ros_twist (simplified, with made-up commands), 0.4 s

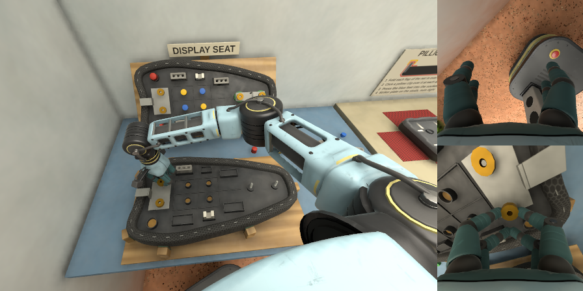R 491 -18 899, 5 -7 -100, 77 64 -1, 19, tips 18 -18 130, 19 17 130, -19 5 126, -19 -5 126. L 64 319 485, 0 0 -100, 48 -88 0, 112, tips 19 66 131, 19 -66 131, -19 -66 131, -19 66 131. Base. Head -29 50. Camera 120 -36 1452, 56 -31 -77, -48 -88 0

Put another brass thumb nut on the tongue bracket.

right_twist: {linear: {x: -0.001, y: 0.000, z: -0.021}, angular: {x: 0.00, y: 0.00, z: 0.00}}
right_gripper: {position: 0.004}
right_thumb: {thumb_x: 0.000, thumb_y: 0.000, thumb_z: 0.000}
right_index: {index_x: 0.000, index_y: 0.000, index_z: 0.000}
right_middle: {middle_x: 0.000, middle_y: 0.000, middle_z: 0.000}
right_ring: {ring_x: 0.000, ring_y: 0.000, ring_z: 0.000}
left_twist: {linear: {x: 0.000, y: 0.000, z: 0.000}, angular: {x: 0.00, y: 0.00, z: 0.00}}
left_gripper: {position: 0.112}
left_thumb: {thumb_x: 0.000, thumb_y: 0.000, thumb_z: 0.000}
left_index: {index_x: 0.000, index_y: 0.000, index_z: 0.000}
left_middle: {middle_x: 0.000, middle_y: 0.000, middle_z: 0.000}
left_ring: {ring_x: 0.000, ring_y: 0.000, ring_z: 0.000}
cmd_vel: {linear: {x: 0.000, y: 0.000}, angular: {z: 0.000}}
head: {pan: 0.00, tilt: 0.00}
